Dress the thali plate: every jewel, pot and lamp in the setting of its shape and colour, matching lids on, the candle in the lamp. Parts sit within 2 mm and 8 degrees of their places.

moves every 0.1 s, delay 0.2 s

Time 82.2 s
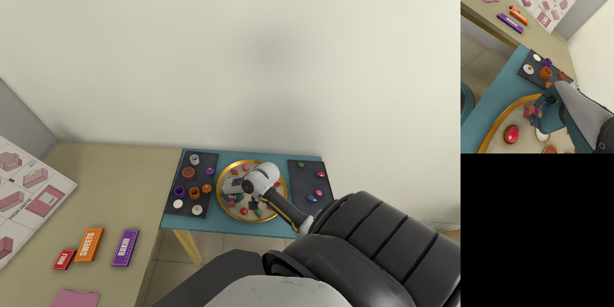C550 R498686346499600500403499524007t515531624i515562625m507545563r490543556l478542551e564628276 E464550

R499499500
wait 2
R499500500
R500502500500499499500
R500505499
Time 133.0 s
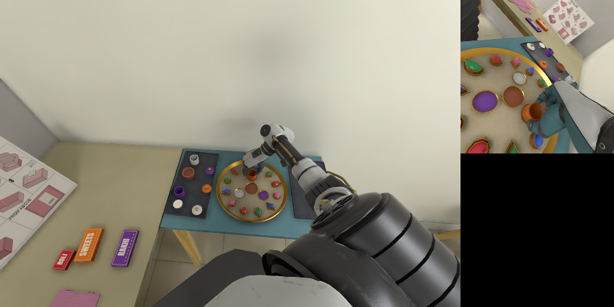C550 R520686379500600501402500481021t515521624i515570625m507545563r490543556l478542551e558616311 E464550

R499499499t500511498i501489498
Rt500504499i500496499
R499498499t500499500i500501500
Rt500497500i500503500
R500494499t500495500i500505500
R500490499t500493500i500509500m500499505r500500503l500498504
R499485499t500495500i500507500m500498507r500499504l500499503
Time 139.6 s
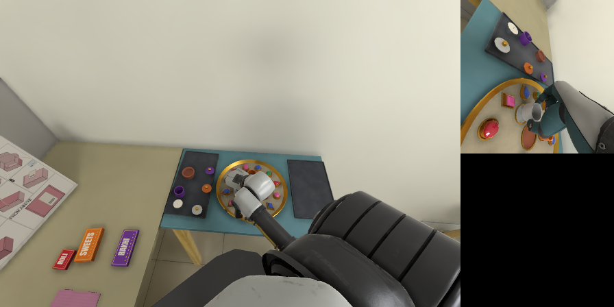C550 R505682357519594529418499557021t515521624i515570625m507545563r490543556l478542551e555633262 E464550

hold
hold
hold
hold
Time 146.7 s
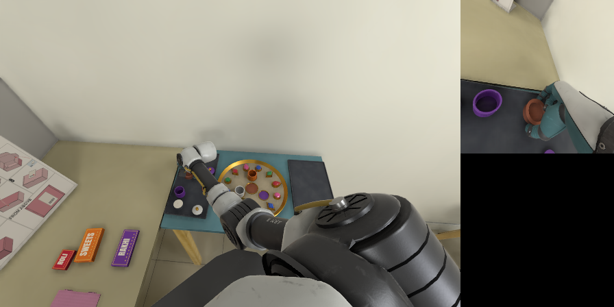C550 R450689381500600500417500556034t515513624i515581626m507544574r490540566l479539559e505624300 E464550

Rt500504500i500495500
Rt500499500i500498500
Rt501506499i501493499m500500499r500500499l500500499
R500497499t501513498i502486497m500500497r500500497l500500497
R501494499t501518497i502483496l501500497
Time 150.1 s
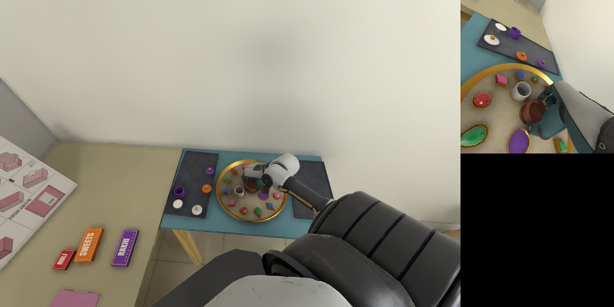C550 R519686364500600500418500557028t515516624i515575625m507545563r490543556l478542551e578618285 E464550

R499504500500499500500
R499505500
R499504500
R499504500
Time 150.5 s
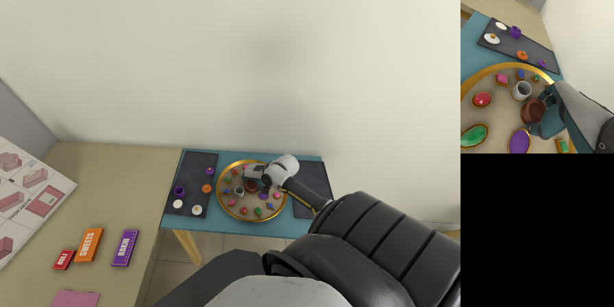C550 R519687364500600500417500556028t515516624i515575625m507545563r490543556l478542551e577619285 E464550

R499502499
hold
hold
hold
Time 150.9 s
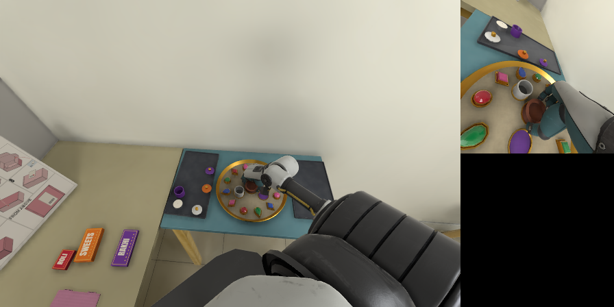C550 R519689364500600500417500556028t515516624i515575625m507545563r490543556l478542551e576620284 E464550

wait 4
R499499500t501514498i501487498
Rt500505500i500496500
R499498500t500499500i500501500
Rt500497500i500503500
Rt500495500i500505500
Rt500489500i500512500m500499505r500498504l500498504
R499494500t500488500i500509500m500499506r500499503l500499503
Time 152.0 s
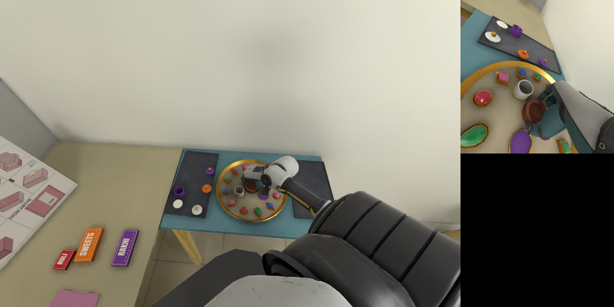C550 R519689364500600500417500556032t515515624i515578625m507545563r490543556l478542551e576619284 E464550

R499489499t500487500m500500506r500498507l501498506
R498481499t500494500m500500506r500499504
R494477499500499500500t500501500m500500505r500500504l500500503
R483479499500497500500t500504500m500499504r500500502l500500502
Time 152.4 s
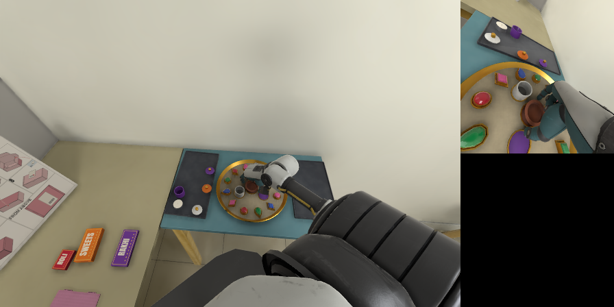C550 R519686364500600500417500556048t515502624i515587626m507544569r490541561l478540555e578618285 E464550

R469486497500494500500r500500502l500500502
R449493496500491500500t500502500
R435497494500487500500r500500502
R424498494500485500500r500499501
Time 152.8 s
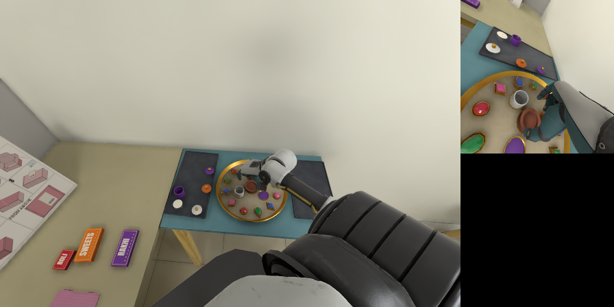C550 R511680364500600500414500552045t515505624i515587626m507543574r490541564l478540558e571622285 E464550

R422498493500485500500m500500501r500499501l501499501
R421498494500485500500
R420499493500484500500
R422499493500484500500
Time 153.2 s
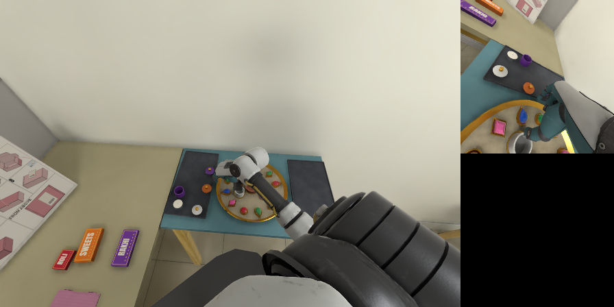C550 R484680361500600500406500535044t515506624i515587626m507543574r490540566l479539559e540633285 E464550

R425499493500485500500
R435499494500487500500
R449500494500490500500
R468501496500494500500
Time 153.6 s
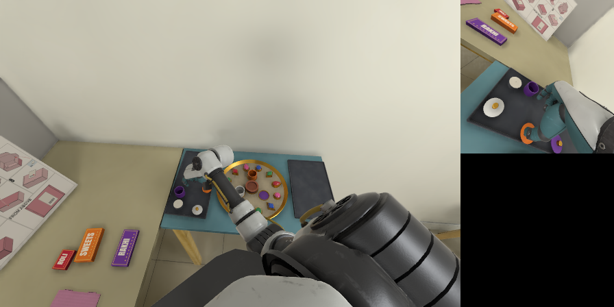C550 R455680359500600500401500515044t515506624i515587626m507543575r490540566l479539560e513631288 E464550

R483500497
R495499499501499500500
hold
R500499499
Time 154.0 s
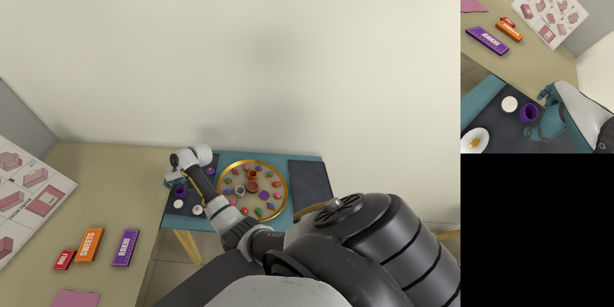C550 R444681358501600499400501508044t515506624i515587626m507543575r490540566l479539560e505628289 E464550

hold
hold
hold
hold
R501498498
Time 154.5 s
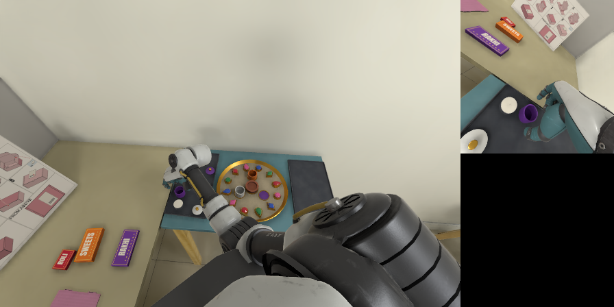C550 R444681358500600500400500507044t515506624i515587626m507543575r490540566l479539560e505628289 E464550

hold
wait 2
R500501499t500505500i500496500
R500504499500500501500
R500507499i500496500
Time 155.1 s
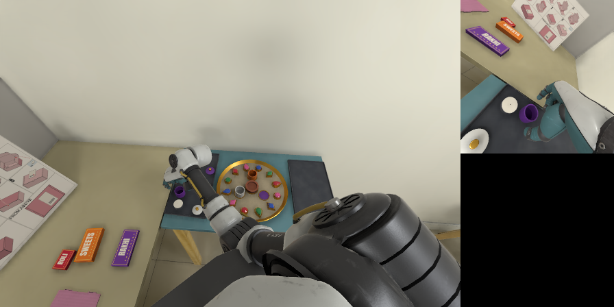C550 R444681358500600500400500507043t515507624i515587626m507543575r490540566l479539560e506629289 E464550

R500509499t500504500i500496500
R499508498t500501500i500499500
R499506499t500507500i501493500m500500498r500500499l500501499
Rt500501500i500497500m499500500r499500500l500501500
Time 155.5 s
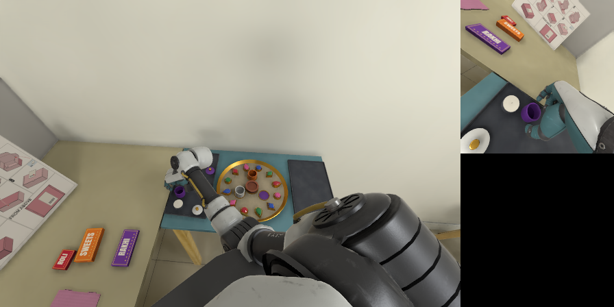C550 R444684358500600500400500508036t515512624i515582626m507543575r490540566l479539560e506629290 E464550

R500500499t500508499i500491499m500500498r500500499l500500499
Rt500499500i500502500m500500501r500500501l500500501
hold
hold
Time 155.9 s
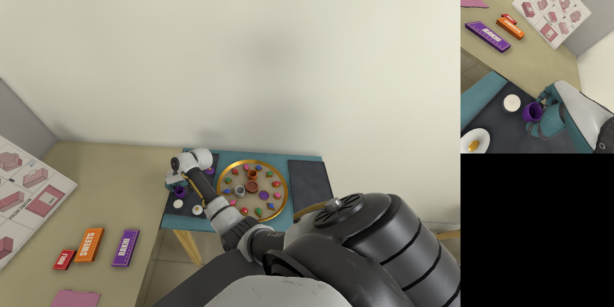C550 R444685358500600500400500507027t515517624i515575625m506543573r490540565l479539559e506629290 E464550

Rt500505500i500495500
R499499498t500505500i500495500
Rt500505500i500495500
Rt500504500i500495500
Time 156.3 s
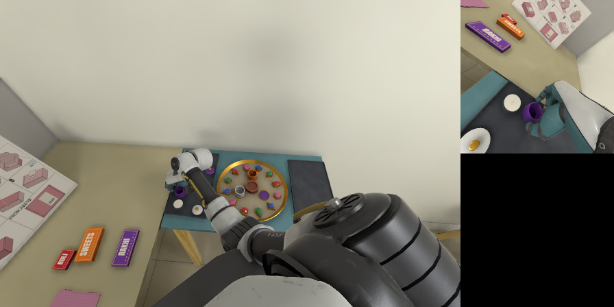C550 R444685358500600500400500508026t515518624i515576626m506543574r490540566l479539560e506629290 E464550

R500499499t500504500i500495500
Rt500504500i500494500
Rt500503499i500496499r500500499l500500499
Rt501508498i501491498m500500497r500500497l500500498
Rt501514497i502486496l501500497
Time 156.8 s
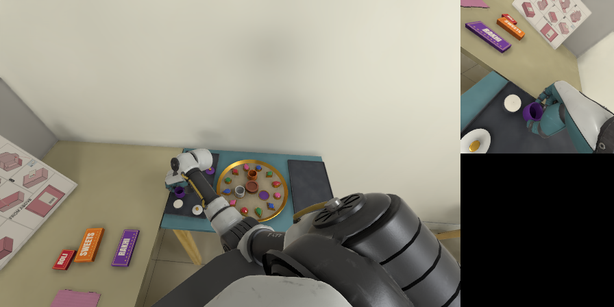C550 R444686357499600500400499507022t515520625i515572626m506543574r490540566l479539560e506629290 E464550

R500498499m500500497r500500497
R501493499t501515497i501486497m500500497r500500497l501501497
R503488499500500499500m500500497r500500497
R511481499500499499500m500500497r500500497l500500498
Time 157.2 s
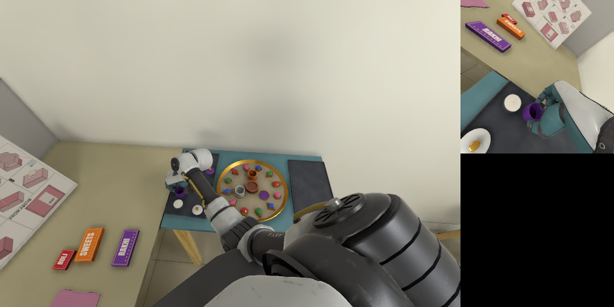C550 R444685357500600500400500507021t515521624i516570625m506543571r490540563l479540557e506629289 E464550

R522478498500498500500m500500497r500500497l500500498
R539478498500497500500
R553482498500496500500m500500497r500501497l500501498
R564489498500494500500
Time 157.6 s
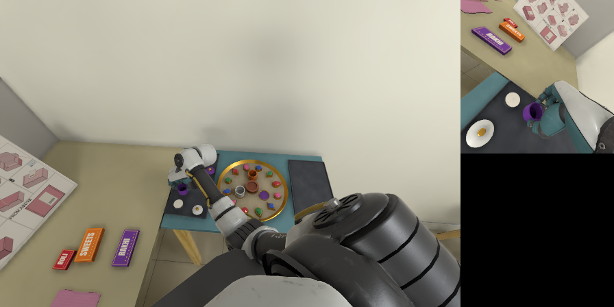C550 R452678357500600500400500505021t515521624i515571625m507543567r490540559l479540554e513631289 E464550

R569495498500494500500m500500497l500501498
R571498497500494500500
R571498497500494500500m500501498r499501499
R571499497499493500500
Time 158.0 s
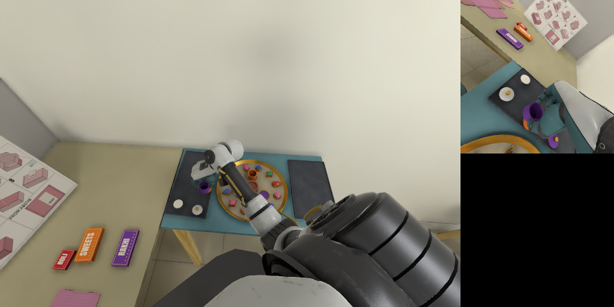C550 R477676357500600500400500498021t515521624i515571625m507543564r490541557l478541552e538632290 E464550

R571499497499493499500
R571499498499494499500m500501500r500502499
R570499498500494500500
R566501498500495500500
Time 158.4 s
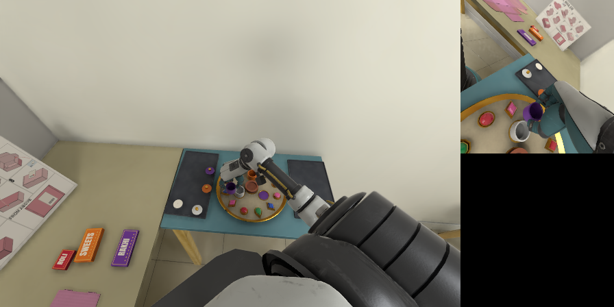C550 R504676356501600500401501489021t515521624i515571625m507544563r490542556l478541551e569621294 E464550

R560504498500495500500
R546507498500496500500
R532510499500497500500
R516511499
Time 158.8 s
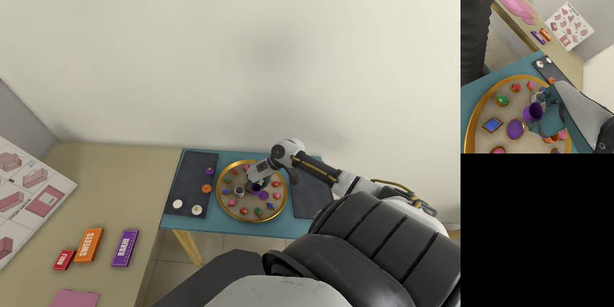C550 R526677356500600500401500483021t515521624i515571625m506545563r490543556l478541551e588602299 E464550

R506511499
R500509499
R499506500
hold
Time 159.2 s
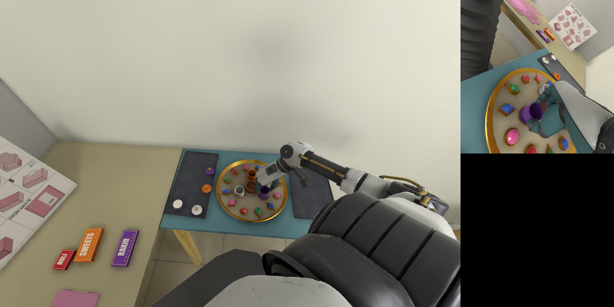C550 R531682355500600500402500482021t515521624i515571625m506545563r490543556l478541551e588602298 E464550

R499500500
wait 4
R498498500
hold
Rt500514497i502486497
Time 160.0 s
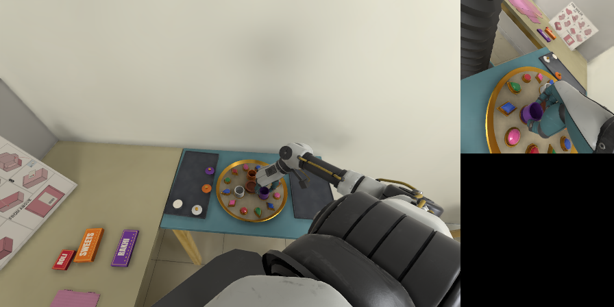C550 R531683355500600500402500482021t515521624i515571625m506545563r490543556l478541551e587603297 E464550

hold
hold
R499500500
R500502499500499500500
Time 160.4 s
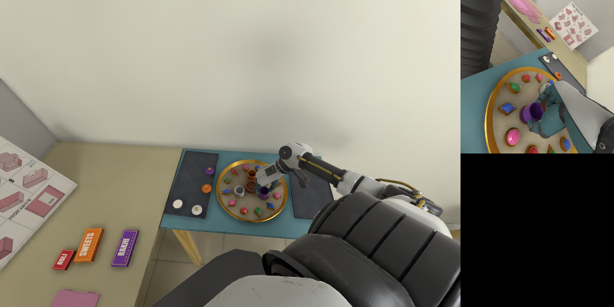C550 R531683356500600500402500482021t514521624i515571625m506545563r490543556l478541551e587604298 E464550

R500504499
R499505499
R499505500
R499504500
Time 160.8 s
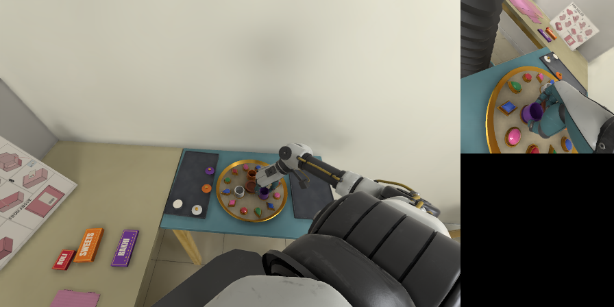C550 R531684355500600500402500481021t514521624i515571625m506545563r490543556l478541551e586605297 E464550

R499502500
hold
hold
Rt501511498i501490498
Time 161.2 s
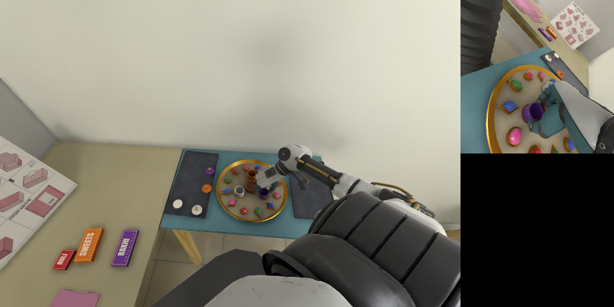C550 R531686356500600500402500481023t514520624i515571626m506545563r490543556l478541551e585606297 E464550

Rt500504500i500497500
R499499500t500499500i500501500
R499498500t500497500i500503500
R499495500t500495500i500505500
R499490499t501493500i500508500m500499505r500498503l500499502
R498485499t501496500i500506500m500499506r500497504l501498505
R495483498t501499500i500503500m500500506r500498507l500499504
R486486496500499500500m500500506r500500504
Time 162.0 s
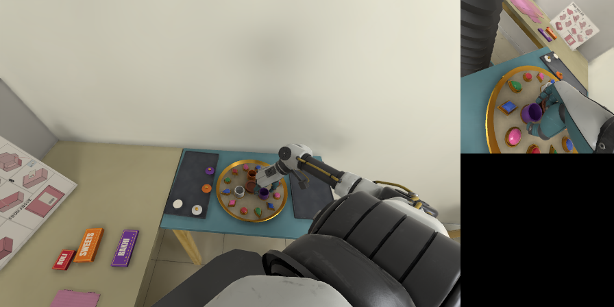C550 R531683356500600500402500481033t514514624i515579625m507544567r490541558l478540553e587604297 E464550

R475491494499497500500m500499505r500500503l500500502
R457496490499495500500m500499504r500500502
R443498486500494500500r500500502
R431499483500493500500r500500502l500500502
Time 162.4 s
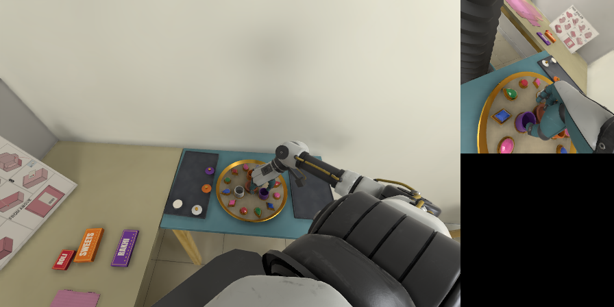C550 R523680354500600500403500478032t515514624i515579625m506543573r490541563l478540557e584608297 E464550

R428498482500492500500r500500502
R426498482500492500500
R426499482500492500500l501500501
R427499483500492500500
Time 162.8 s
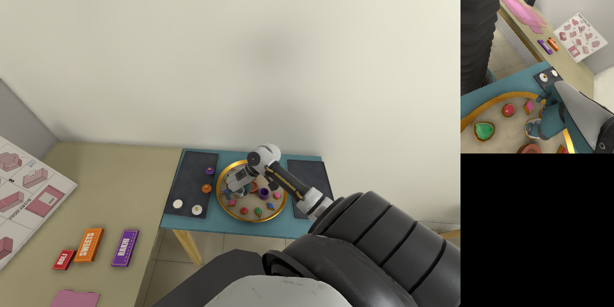C550 R497680347500600500405500468032t515514624i515579625m506543574r490541565l478540559e559627290 E464550

R430500483500492500500
R441500485500494499500
R454501488500495499500
R471500492
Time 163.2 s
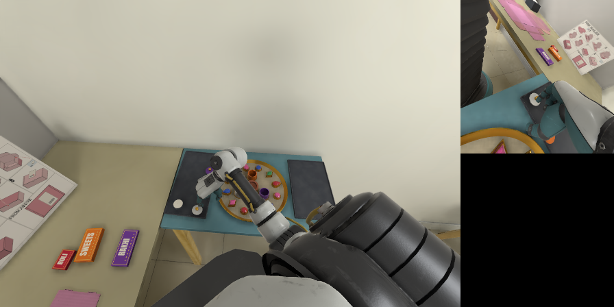C550 R472680341500600499409500459032t515514624i515579625m506543574r490541566l479540559e529634285 E464550

R486500496
R495500498
hold
hold
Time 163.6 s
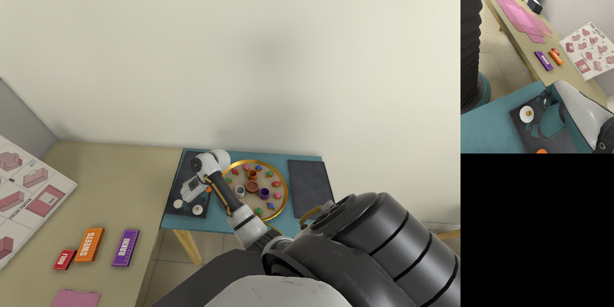C550 R464681339501600499410500457032t515514624i515579625m506543574r490541566l479540559e521634284 E464550

hold
R500502498501499501500t500512500i500488500
R500505498
R501509498t500501500i500498500
R500510499t501505499i501495499m500500499r500500499
